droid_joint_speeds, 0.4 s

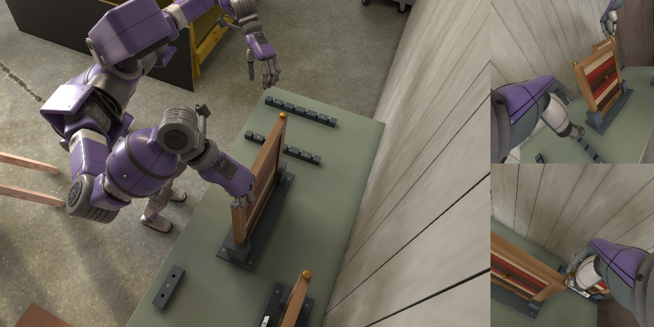R joints 142 52 -63 84 73 -102 33, 579 -310 1127, 0 0 -100, 99 -11 0, 6, tips 15 37 124, 22 58 126, 3 58 125, -12 51 122. L joints 138 68 -77 122 97 -52 28, 496 120 1043, 11 -37 -92, -79 53 -31, 58, tips 15 -10 124, 21 -84 126, 4 -84 126, -13 -84 122. Torso joints 287. Base. Camera 713 -639 1818, -17 50 -85, 95 32 0

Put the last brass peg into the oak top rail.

[-0.08, 0.07, 0.00, 0.11, 0.00, 0.06, 0.05, 1.00, 0.000, 0.000, 0.000, 0.000, 0.000, 0.000, 0.000, 0.000, 0.000, 0.000, 0.000, 0.000, -0.01, 0.00, 0.00, 0.00, -0.01, 0.01, 0.00, 0.39, 0.000, 0.000, 0.000, 0.000, 0.000, 0.000, 0.000, 0.000, 0.000, 0.000, 0.000, 0.000, 0.003, 0.000, 0.000, 0.000]
